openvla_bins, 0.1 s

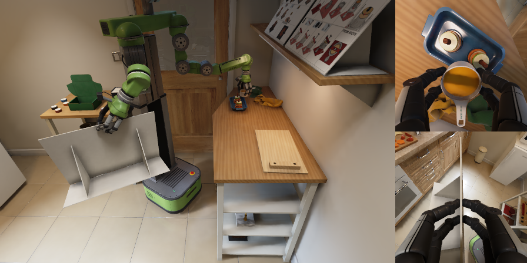R -369 -13 828, -63 72 28, -44 -63 64, 0, tips 18 -6 145, 18 8 146, -18 8 146, -18 -5 146. L 374 -317 1698, 5 83 55, -47 -47 75, 54, tips 19 35 146, 18 -35 146, -18 -36 146, -18 36 146. Base. Camera 1662, -5 -83 -55

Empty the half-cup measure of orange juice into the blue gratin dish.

128 128 128 128 128 128 0 128 128 128 128 128 128 128 128 128 128 128 128 128 128 128 128 128 128 80 128 128 128 128 128 128 128 128 128 128 128 128 128 128 128
